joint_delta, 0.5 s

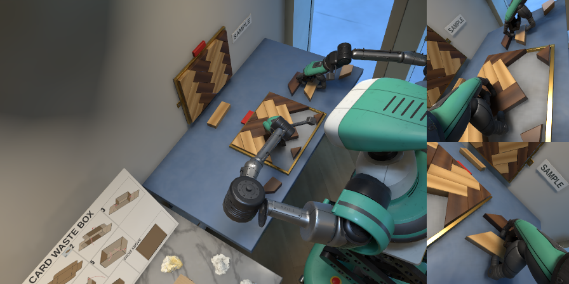R joints 143 102 -122 127 73 -61 21, 485 -361 810, 0 0 -100, 99 15 0, 28, tips 16 17 107, 16 77 108, 6 44 74, -10 40 66, -22 39 59. L joints 131 27 -110 118 73 -47 57, 469 -69 821, -2 -2 -100, -71 70 0, 23, tips 17 -21 107, 18 -72 107, 6 -45 63, -10 -43 56, -22 -42 51. Torso joints 111. Base. Camera 62 665 1990, 43 -41 -81, -81 -57 -14

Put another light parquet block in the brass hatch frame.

R499500499500499502500479t501513497i502485496m500500497r500500497l501500498 L507502508496516493493507t499506500i499493500m500501505r500500503l500500503 B500500500
